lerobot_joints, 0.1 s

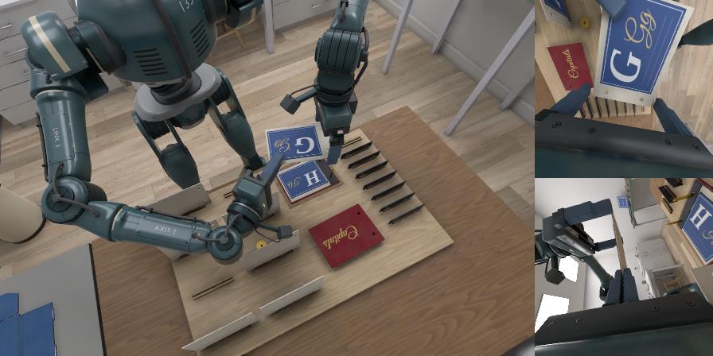R joints 72 24 -83 67 -13 73 -8, 464 40 188, -45 90 -1, 0 -1 -100, 3. L joints 116 34 -112 94 111 -82 115, 485 156 194, 1 -1 -100, -88 48 -1, 110. Torso joints 388. Base. Camera 750 -141 700, -45 23 -86, 58 81 -8
{"right_j1.pos": 71.6, "right_j2.pos": 23.7, "right_j3.pos": -83.4, "right_j4.pos": 66.9, "right_j5.pos": -13.2, "right_j6.pos": 73.4, "right_j7.pos": -7.6, "right_grip.pos": 3, "left_j1.pos": 116.0, "left_j2.pos": 34.4, "left_j3.pos": -111.8, "left_j4.pos": 93.9, "left_j5.pos": 110.8, "left_j6.pos": -82.0, "left_j7.pos": 115.3, "left_grip.pos": 100, "t1.pos": 388.0, "forward.pos": 0.0, "left.pos": 0.0, "turn_left.pos": 0.0}

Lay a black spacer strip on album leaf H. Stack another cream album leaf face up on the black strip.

{"right_j1.pos": 71.6, "right_j2.pos": 23.7, "right_j3.pos": -83.4, "right_j4.pos": 66.9, "right_j5.pos": -13.2, "right_j6.pos": 73.4, "right_j7.pos": -7.6, "right_grip.pos": 0, "left_j1.pos": 116.0, "left_j2.pos": 33.8, "left_j3.pos": -111.4, "left_j4.pos": 94.7, "left_j5.pos": 110.8, "left_j6.pos": -81.8, "left_j7.pos": 116.2, "left_grip.pos": 100, "t1.pos": 388.0, "forward.pos": -0.1, "left.pos": 0.1, "turn_left.pos": 0.0}
